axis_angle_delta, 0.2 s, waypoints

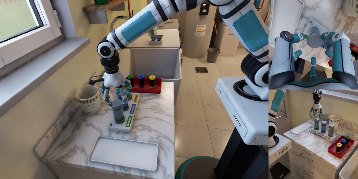R 652 -2 190, 0 1 -100, -48 -88 0, 82, tips 0 -49 146, 46 -15 146, 29 39 146, -28 40 146, -46 -14 146. Base. Camera 479 557 650, 12 -80 -59, -99 -9 -8

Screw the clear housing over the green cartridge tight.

position: -2.5 0.3 1.8; rotation: -0.01 0.90 -0.44 0.2; gripper: 8.2; thumb: 0.0 -0.1 0.0; index: 0.0 0.0 0.0; middle: 0.1 0.0 0.0; ring: 0.0 0.1 0.0; little: 0.0 0.0 0.0
